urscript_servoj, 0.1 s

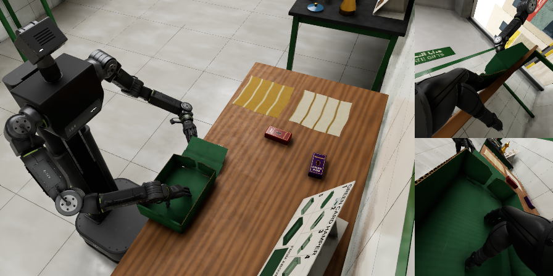R joints 46 18 -65 73 67 -53 -34, 522 11 815, 0 -1 -100, 28 96 -1, 81, tips 13 -10 103, 18 90 104, 2 92 105, -10 90 102, -24 88 85. L joints -16 30 10 70 134 -69 -118, 382 319 789, 53 -56 -63, -44 46 -77, 81, tips 13 10 103, 18 -89 104, 3 -88 106, -10 -90 102, -23 -87 86. Torso joints 781. Base. Camera 1102 -529 2075, -38 54 -75, 85 52 -7
servoj([0.7960, 0.3137, -1.1296, 1.2671, 1.1692, -0.9200, -0.5961]) # right
rq_move(0) # right
set_thumb([0.013, -0.010, 0.103]) # right
set_index([0.018, 0.090, 0.104]) # right
set_middle([0.002, 0.092, 0.105]) # right
set_ring([-0.010, 0.090, 0.102]) # right
set_little([-0.024, 0.088, 0.085]) # right
servoj([-0.2717, 0.5180, 0.1806, 1.2261, 2.3423, -1.1959, -2.0585]) # left
rq_move(0) # left
set_thumb([0.013, 0.010, 0.103]) # left
set_index([0.018, -0.089, 0.104]) # left
set_middle([0.003, -0.088, 0.106]) # left
set_ring([-0.010, -0.090, 0.102]) # left
set_little([-0.023, -0.087, 0.086]) # left
set_torso([0.781])
set_base([0.000, 0.000, 0.0000])

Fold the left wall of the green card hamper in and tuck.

servoj([0.7989, 0.3079, -1.1347, 1.2567, 1.1650, -0.9269, -0.5929]) # right
set_middle([0.002, 0.090, 0.106]) # right
servoj([-0.2996, 0.5448, 0.1786, 1.3325, 2.3437, -1.1743, -1.9957]) # left
set_thumb([0.013, 0.011, 0.104]) # left
set_middle([0.003, -0.090, 0.106]) # left
set_ring([-0.011, -0.090, 0.102]) # left
set_little([-0.024, -0.088, 0.085]) # left
